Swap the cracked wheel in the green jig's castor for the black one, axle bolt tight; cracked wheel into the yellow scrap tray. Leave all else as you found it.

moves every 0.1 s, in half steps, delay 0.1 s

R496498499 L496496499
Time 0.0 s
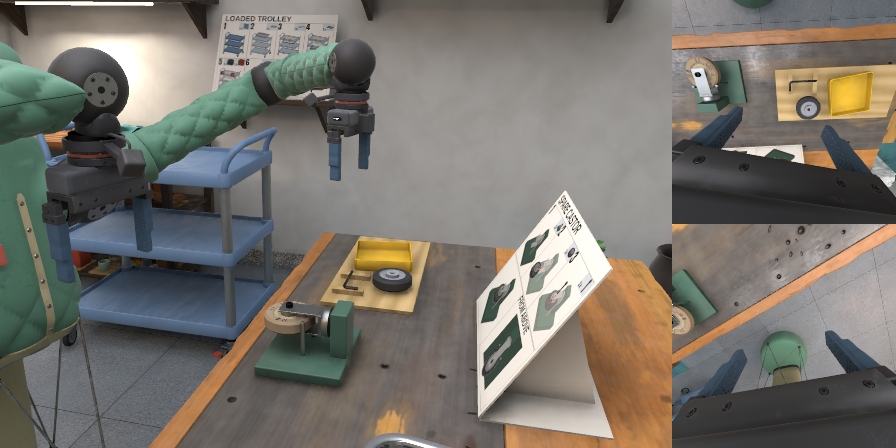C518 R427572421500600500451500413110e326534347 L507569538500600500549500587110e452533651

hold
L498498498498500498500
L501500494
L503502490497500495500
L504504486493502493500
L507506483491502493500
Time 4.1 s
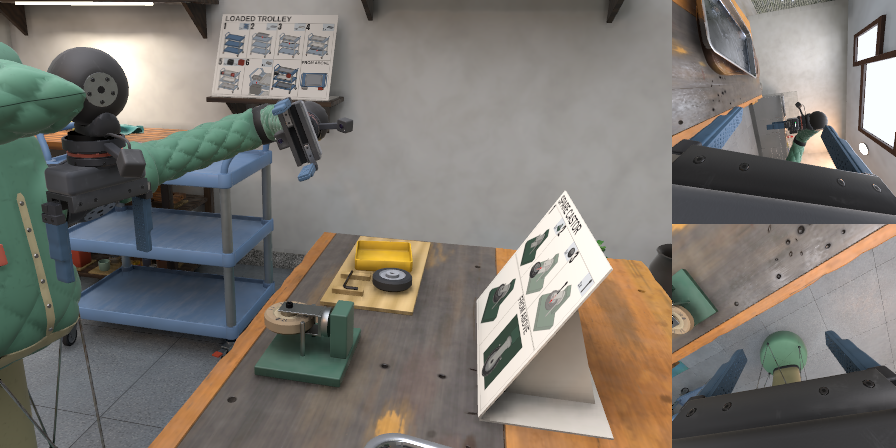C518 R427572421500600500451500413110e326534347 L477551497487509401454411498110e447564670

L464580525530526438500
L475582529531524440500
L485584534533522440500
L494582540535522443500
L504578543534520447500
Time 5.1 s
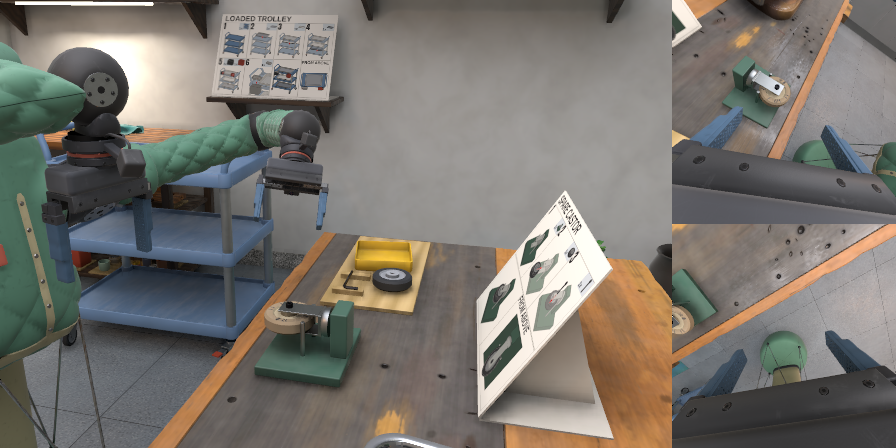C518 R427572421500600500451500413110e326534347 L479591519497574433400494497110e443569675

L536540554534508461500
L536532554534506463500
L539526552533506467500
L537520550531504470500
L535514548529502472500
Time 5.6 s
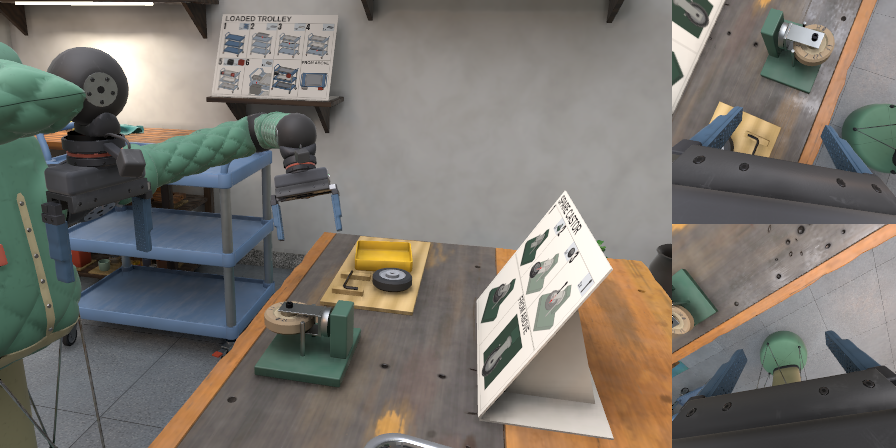C518 R427572421500600500451500413110e326534347 L489601533520588457403525507110e442570676

L532508545526502474500
L530504543524502477500
L526500540523500479500
L523498536521500481500
L521496532519498483500
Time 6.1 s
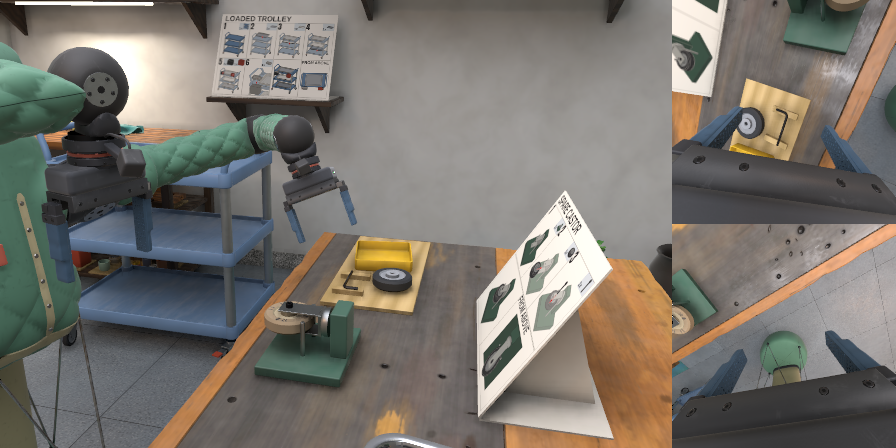C518 R427572421500600500451500413110e326534347 L497602544538589476411542515110e441572677

L518494529516498486500
L514494524514498488500
L511494520512500490500
L508494515509500491500
L506494511507498493500
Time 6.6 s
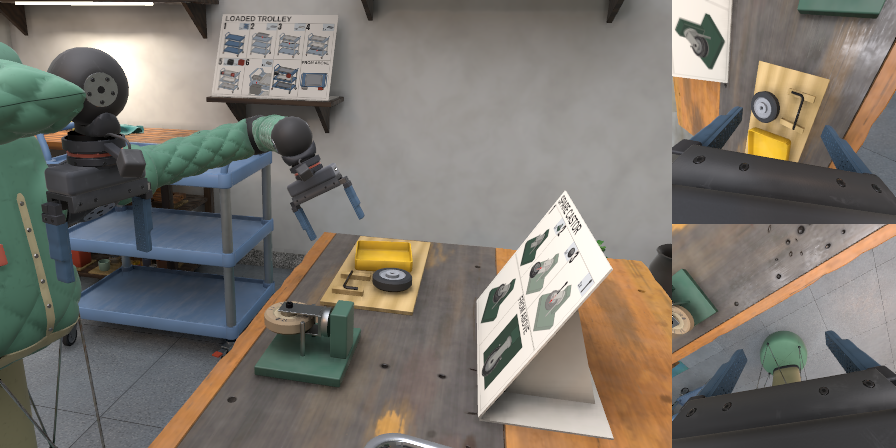C518 R427572421500600500451500413110e326534347 L502602551547587487415549520110e440572678

L503494507
hold
L498496502
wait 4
L496496499
L494494499
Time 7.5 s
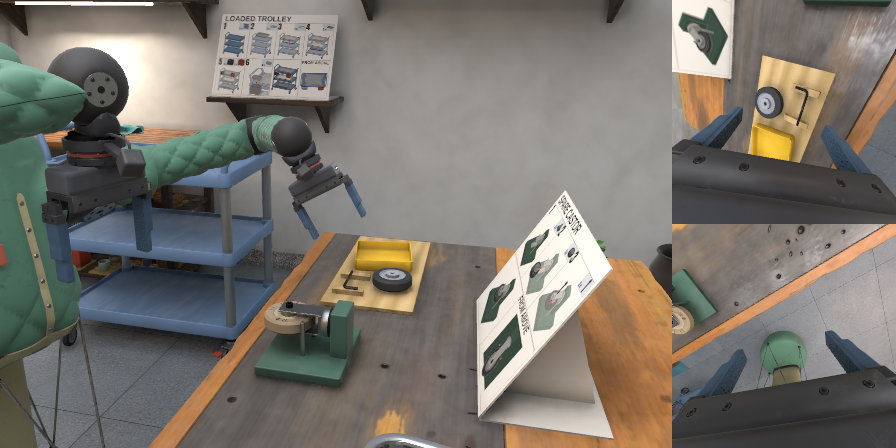C518 R427572421500600500451500413110e326534347 L502602552548587488416550520110e440572678

hold
L496494497
hold
hold
R520508513500496500489 L498508500500500500487
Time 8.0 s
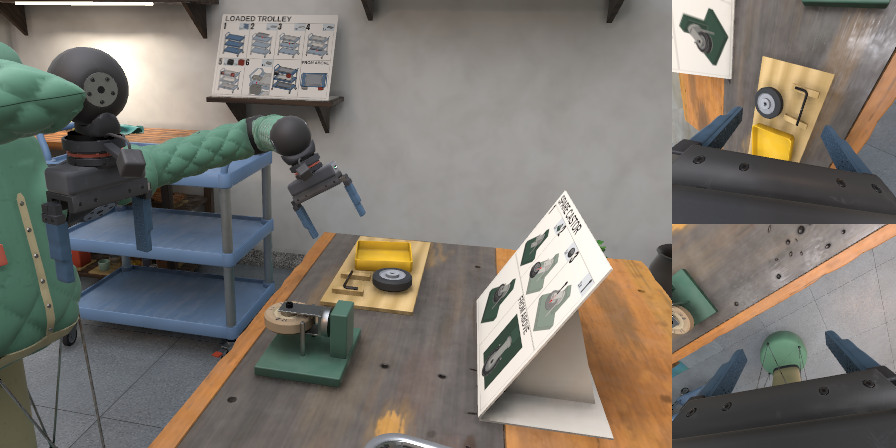C518 R427572421500600500451500413110e326534347 L502601551548587488416550520110e440572677

R544522529500492500473 L498520502500500500466
R566534542500488500500e583504525 L498530502
R575540550500486498473e593506530 L498536500500500500460
R577538552500486498500e596510535 L496536499
R579542552500486498483e601516540 L496536499500502498479
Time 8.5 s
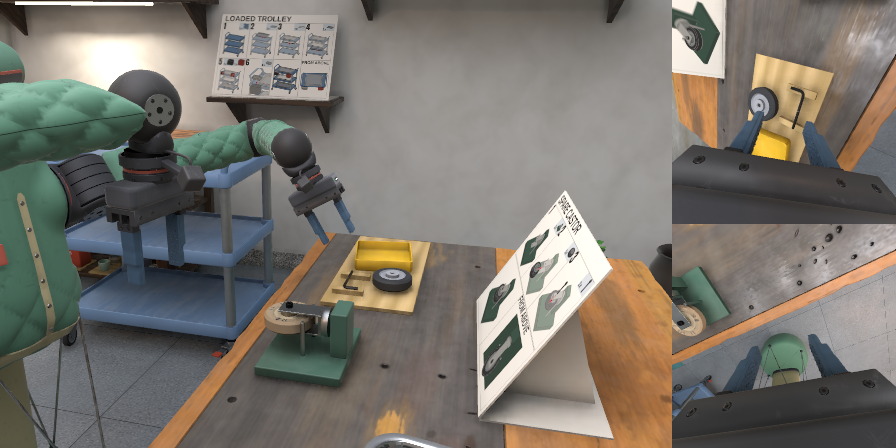C518 R444580432500600500460500408066e345535354 L502610552548587488416550520056e440574678

R581542553500484498500e601518544 L496538499
R581542553500484498484e598520545 L496536499500500500485
R581542553500486498500e596522549 L496532499500500500500
R579540551500486498484e591524550 L498524500500500498494
R579540552500484498500e591526554 L496518497
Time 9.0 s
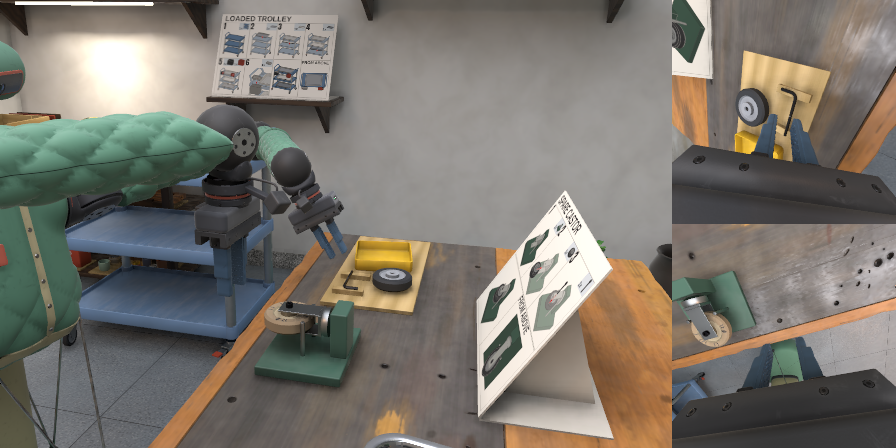C518 R466592446500600500473500404016e368539365 L502619552549587488416550521014e439577679

R579540552500486498491 L496510497
R570536547500488498500 L496504499
R559530539500488498495
R542518527500492498500
R526510518500494498500
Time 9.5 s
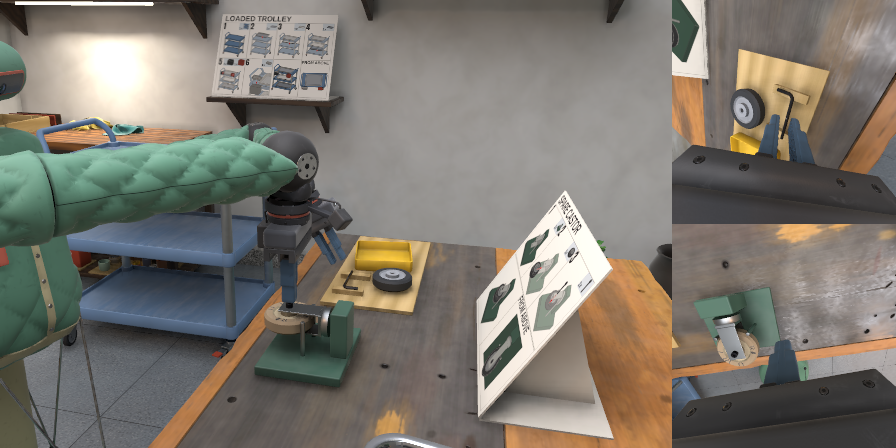C518 R484601457500600500484500401000e385544377 L502621552549586488416550521014e439577679

R511504508
R502498502
hold
R498496500
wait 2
R496496499
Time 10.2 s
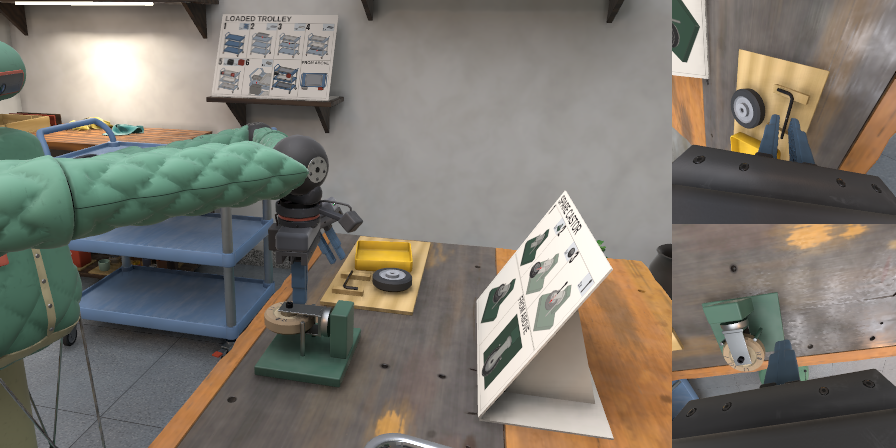C518 R486602458500600500485500401000e387545378 L502621552549586488416550520014e439577679

R494494497
hold
hold
hold
L502514498
L508532499
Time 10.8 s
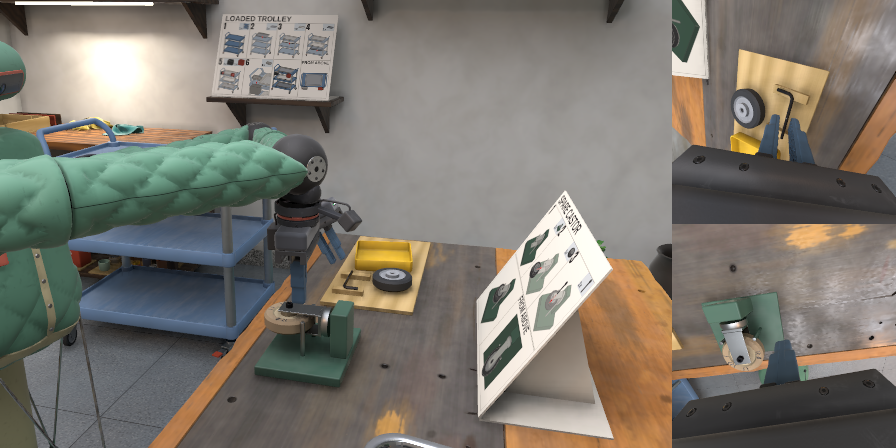C518 R485602458501600500485500401000e387545378 L502622552549586488416550521014e440577679

L512546498500502502500
L513548496
L513538496
L511526496
L507516497
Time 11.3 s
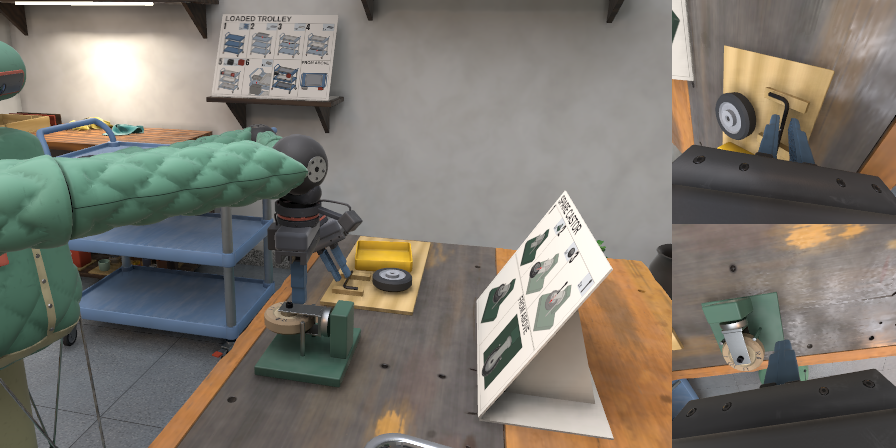C518 R485602458500600500485500401000e387545378 L506633551548587488416550521014e441578677

L504508499
hold
hold
L498496500500500500486
hold
